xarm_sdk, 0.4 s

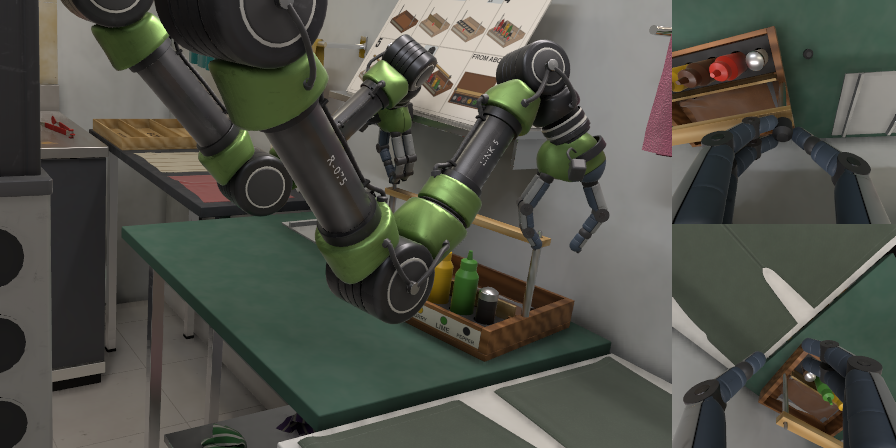R 603 -191 246, 0 0 -100, -79 61 0, 39, tips 0 -29 146, 12 28 147, -12 28 146. L 659 264 228, 21 0 -98, 11 99 3, 13, tips 0 16 145, 12 -15 147, -12 -13 146. Base. Camera -209 -854 532, 53 80 -28, 84 -53 10
right.set_servo_cartesian([603.1, -191.5, 246.3, -179.8, 0.0, -127.8])
right.set_gripper_position(266)
right.move_thumb(0.0, -29.0, 145.7)
right.move_index(11.5, 27.7, 147.0)
right.move_middle(-11.5, 27.5, 146.5)
left.set_servo_cartesian([658.6, 263.7, 228.5, 178.5, 12.1, 173.3])
left.set_gripper_position(88)
left.move_thumb(0.0, 16.0, 144.9)
left.move_index(11.5, -15.3, 146.6)
left.move_middle(-11.5, -13.0, 146.4)
base.move(0.0, 0.0, 0.0)

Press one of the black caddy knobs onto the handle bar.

right.set_servo_cartesian([603.2, -191.5, 246.2, -179.8, 0.0, -127.8])
right.set_gripper_position(265)
right.move_thumb(0.0, -28.4, 145.7)
right.move_index(11.5, 27.6, 147.0)
right.move_middle(-11.5, 26.8, 146.4)
left.set_servo_cartesian([658.2, 263.7, 222.4, 178.5, 12.1, 173.3])
left.set_gripper_position(0)
left.move_thumb(0.0, 10.0, 143.1)
left.move_index(11.5, -8.6, 144.6)
left.move_middle(-11.5, -9.6, 145.3)
base.move(0.0, -0.1, 0.0)
